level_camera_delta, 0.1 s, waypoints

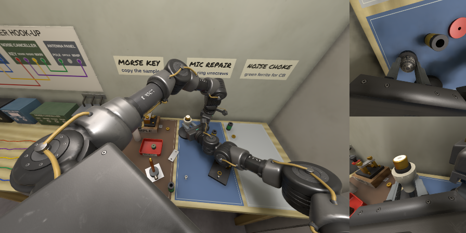R 73 535 494, -44 26 86, 89 0 45, 33. L 199 587 527, 0 100 0, -50 0 -87, 36. Base. Head 39 44. Camera 618, 0 69 72, 100 0 0

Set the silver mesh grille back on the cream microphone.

R500500501500500500467 L500496500500500500464 B500500500 E497500
